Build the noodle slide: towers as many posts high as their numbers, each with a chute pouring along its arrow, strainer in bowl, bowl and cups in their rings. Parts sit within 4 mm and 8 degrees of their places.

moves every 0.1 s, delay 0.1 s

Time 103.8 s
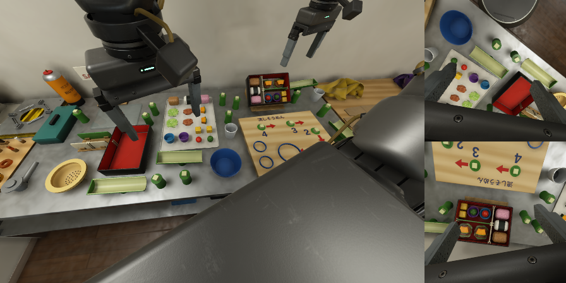C555 R570559377500600500412500452110e602485322 L479552301500600500412500452110e426472261

hold
R500498500 L500498500
R500494500e500494500 L500494500e500494500
R500488500e500488500 L500488500e500488500
R500482499e501482500 L500482499e499482501
R500477499e500478500 L500478499e500478500
R499472499e499474499 L500472500e501475498
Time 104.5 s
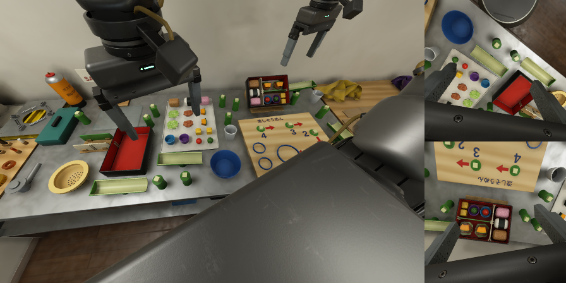C555 R570559377500600500412500452110e602484322 L479552301500600500412500452110e426471261

R499471500e498473499 L499471500e501474497
R500473500e499474499 L499473500e500475498
R500476500e500476500 L499477499e500476500
R500475500e500476500 L500475500e500476500
R500477500e500477500 L500477500e500477500
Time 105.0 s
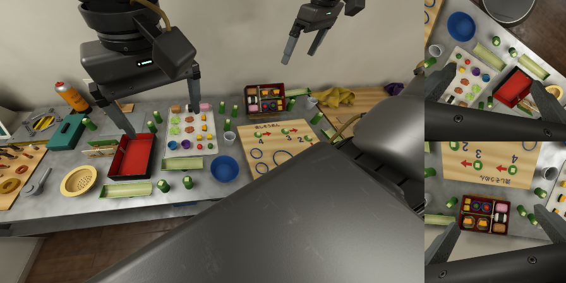C555 R570558377500600500412500452110e601483322 L479551301500600500412500452110e426470260

R500477500e500477500 L500477500e500477500
R500477500e500477500 L500477499e500477500
R500477500e500477500 L500477499e500477500
R500477500e500477500 L500477500e500477500
R500477500e500477500 L500477500e500477500
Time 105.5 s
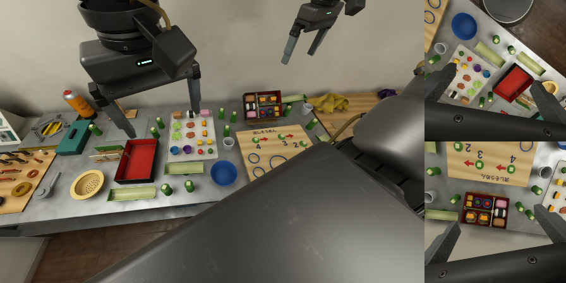C555 R570558377500600500412500452110e601484322 L479551301500600500412500452110e426471260

R499477500e500477500 L500477500e500477500
R499478499e501478500 L500479500e500478501
R500478499e501478500 L500478500e500478501
R500477500e500477500 L500477500e500477500
R500477500e500477500 L500476499e500477500
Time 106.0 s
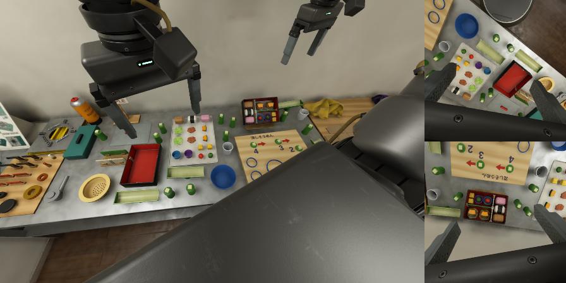C555 R570558377500600500412500452110e601483322 L479551301500600500412500452110e427470260

R500478500e500478500 L500478499e499478500
R500481499e502480501 L499482500e499479502
R500487500e503484502 L499487500e499483504
R500494500
R500498500
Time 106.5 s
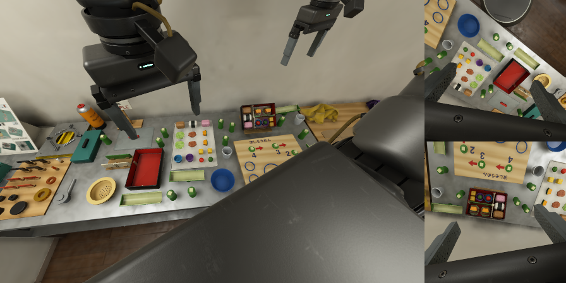C555 R570559377500600500412500452110e602485323 L479552301500600500412500452110e426472261

hold
hold
hold
hold
L489507496500496500500
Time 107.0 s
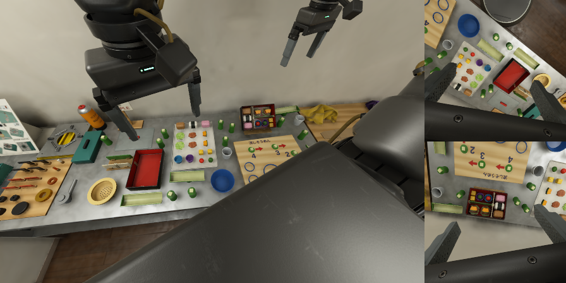C555 R570559377500600500412500452110e602485322 L479552301500600500412500452110e426472261

L476516492500491500500
L461526487500486500500
L453530483500484500500
L449533481500483500500
L449533481500482500500e453517493
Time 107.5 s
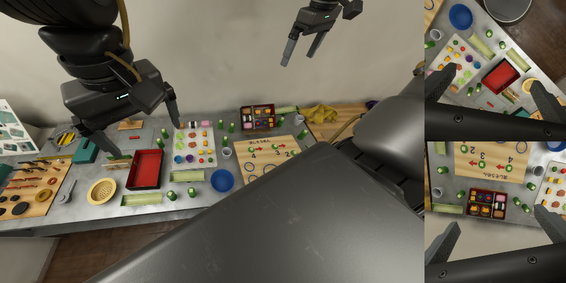C555 R570559377500600500412500452110e602485322 L464562296500600500423500436110e408478261

L451533482500482500500e455518491
L452533482500482500500e456519489
L450534482500482500500e456522488
L449534482500482500500e458523486
L449534482500483500500e459525483
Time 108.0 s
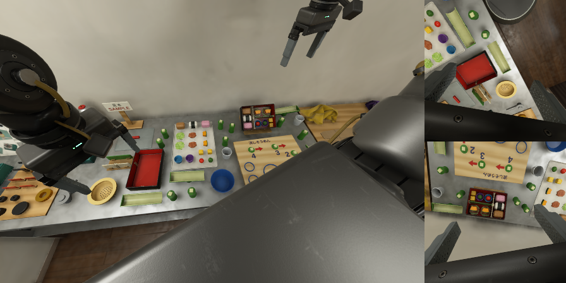C555 R570560377500600500412500452110e602485322 L439579287500600500445501416110e385488256

L450534482500482500500
L450534481500482501500
L451533482500482501500
L450533482499482501500e464532473
L449534482499482500500e465534468
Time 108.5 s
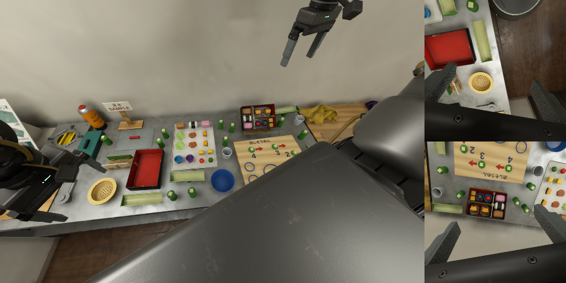C555 R570559377500600500412500452110e602485322 L416596279500600500473500404110e366503245

L450534482500482500500e467534465
L450533482501483501500
L451533482500483501500
L452532483500483501500
L460526486500485501500
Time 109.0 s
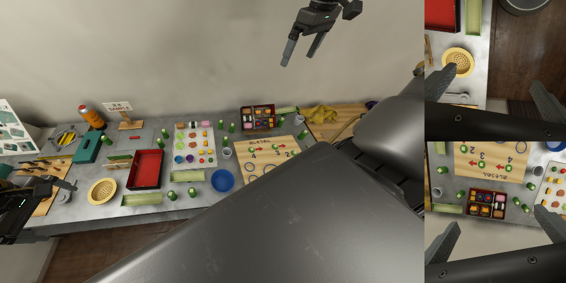C555 R570559377500600500412500452110e602485323 L392612270501600500502500400110e352521228

L470520490500489501500
L484511495
L494504499500498500500
hold
hold
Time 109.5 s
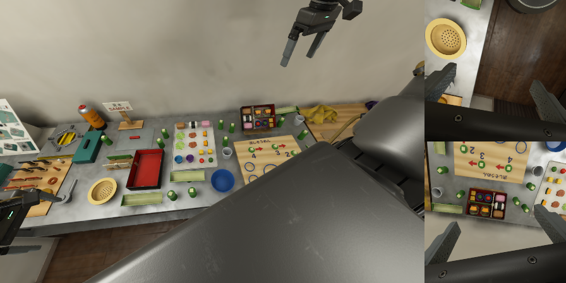C555 R570559377500600500412500452110e602485323 L381619267500600500515500401110e349527221

hold
hold
hold
R500500500500498500500
R500500500500492500500
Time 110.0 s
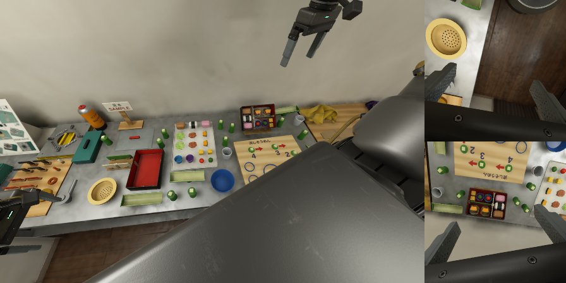C555 R570559377500600500413500451110e602485323 L381619267500600500515500401110e349527221

R500500500500484500500
R500500500500475500500
R500500500500468500500
R500500500500464500500
R500500500500463500500
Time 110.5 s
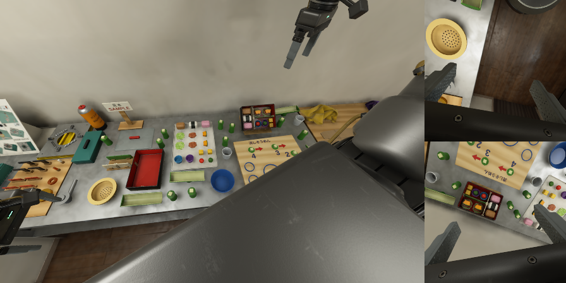C555 R570560377500600500435500424110e601484322 L381619267500600500515500401110e349527221

R500500500500464500500
R501500500500467500500
R501499500500473500500
R501499500500482500500
R500499500500491500500
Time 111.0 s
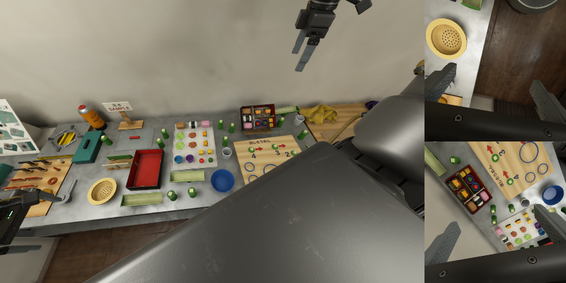C555 R570560377500600500483500401110e599482320 L381619267500600500515500401110e349527221

hold
hold
hold
hold
R503501500501500501500
R508502500501501501500
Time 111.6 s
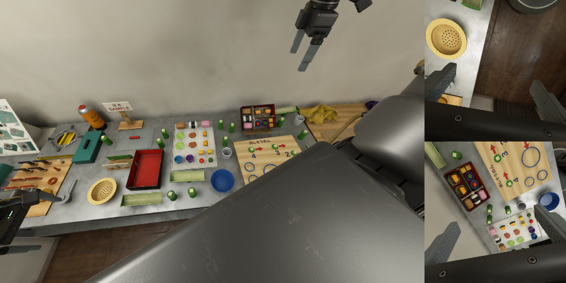C555 R571560377500600500488500401110e600482320 L381619267500600500515500401110e349527221

R514504500502502502500
R520506500502504502500
R525508499502505503500
R529512499502505504500
R531516498503505505500
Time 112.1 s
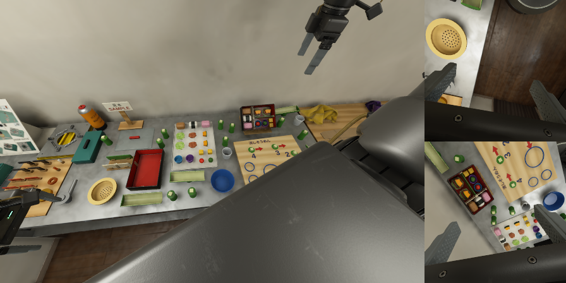C555 R580563377496600503482503402110e609487317 L381619267500600500515500401110e349527221

R532522497503506505500
R531527496503506506500
R528534496502505506500
R523540496502504507500
R516545496501503507500e532548496
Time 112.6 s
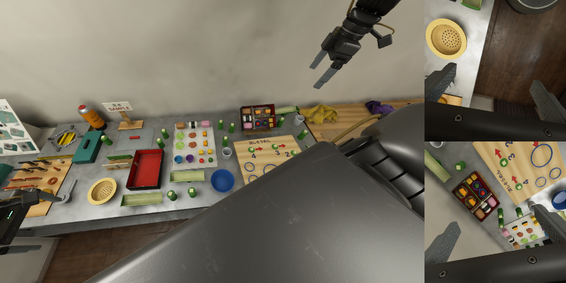C555 R595579375484598509472504404110e627504311 L381619267500600500515500401110e349527221

R507550497501501507500e529554500
R497554497499501508500e523558506
R486557497496503509500e517560511
R476559496493505511500e510562516
R465559497491505511500e502560522
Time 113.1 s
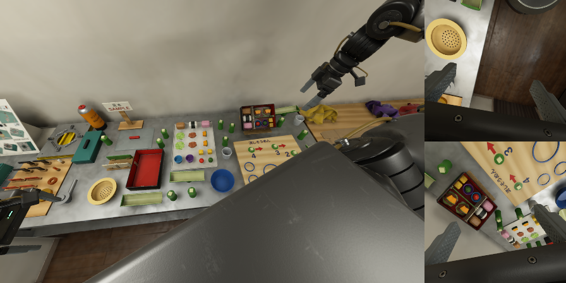C555 R590606373469595504468494405110e638532314 L381619267500600500515500401110e349527221

R455555497490503510500e494557528 Le501496500
R447550497490501508500
R439544498491498506500e478548538
R436538498492496503500e470540542 Le500498500
R435530499493494501500e464530543
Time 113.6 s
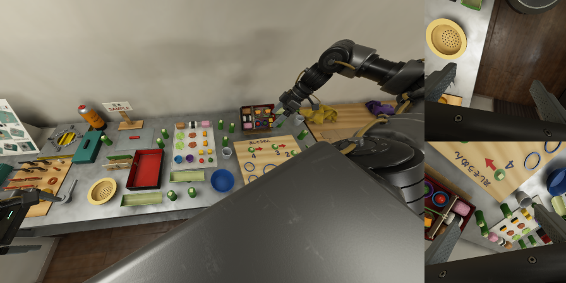C555 R566627372459591491470477407110e630556330 L381619267500600500515500401110e349526221

R435523500495492499500e458519546 L500500499
R436516500497491496500e453513545
R445510501500491494500e454503540
R451505502502491493500e454495536
R459501504504491492500e454485534
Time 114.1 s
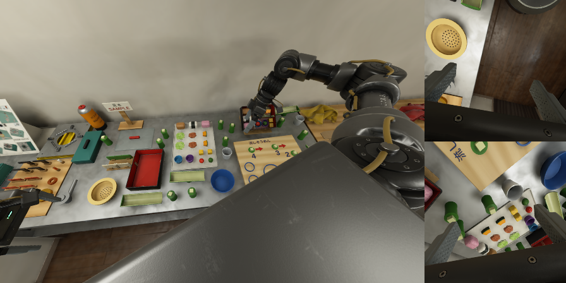C555 R538634373467593482481475405110e609561350 L381619267500600500515500401110e350525221

R465497507505492490500e453481530
R472495509506493490500e457478524
R477492511507494490500e460476520
R483491512508495490500e463473515
R488490512507497490500e466474512
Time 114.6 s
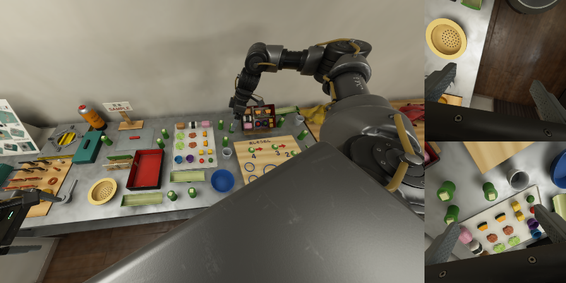C555 R524632377485598489490487401110e589550362 L381619267500600500515500401110e350526221

R493490512507499491500e472474508
R496491512506501492500e476477505
R498490511505501493500e479481504
R499492509504501494500e483486503
R500494506503500496500e490488501
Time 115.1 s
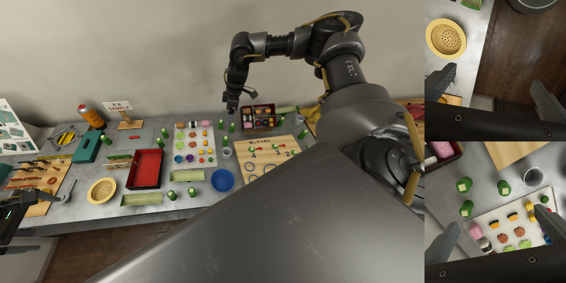C555 R522627383498600498489498401110e577540365 L381619267500600500515500401110e350525221

R500497504502500498500
hold
hold
R501499500
hold
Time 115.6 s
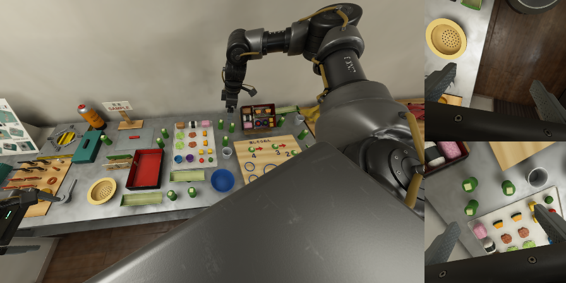C555 R522626384500600500488500401110e576537365 L381618267500600500515500401110e350525221

hold
R498509506500500500460e494502502
R495518513500500500460e487506504
R492529522500500500460e479514506
R490536527501500500460e477519506
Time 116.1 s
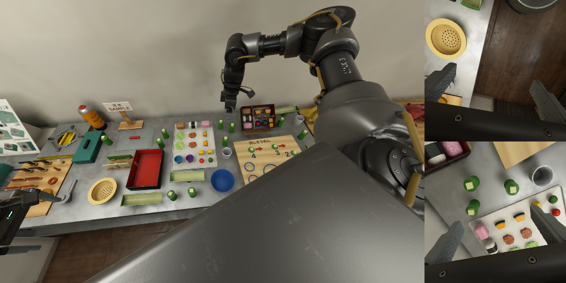C555 R520632389500600499489499401085e571540366 L381619267500600500515500401110e349526221

R490540530501500500469
R490540531
R490539530
R490537528
R492530523
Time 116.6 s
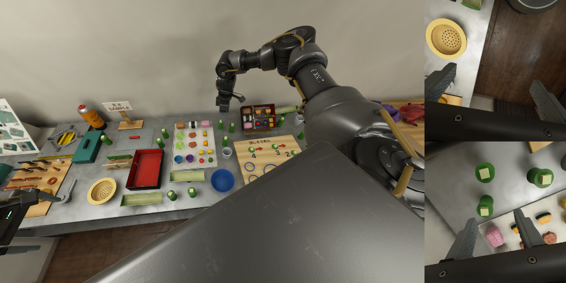C555 R515652404500600500489500401054e557552368 L381619267500600500515500401110e350525221

R494521516
R497511509
hold
R500500501
hold
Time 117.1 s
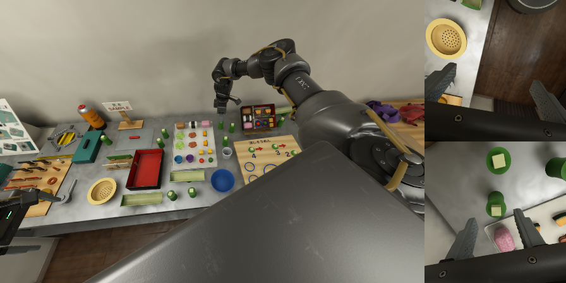C555 R514656407500600500489500401054e552557368 L381619267500600500515500401110e350525221

hold
R500512499
R500525499500501500500
R501536498
R500537499
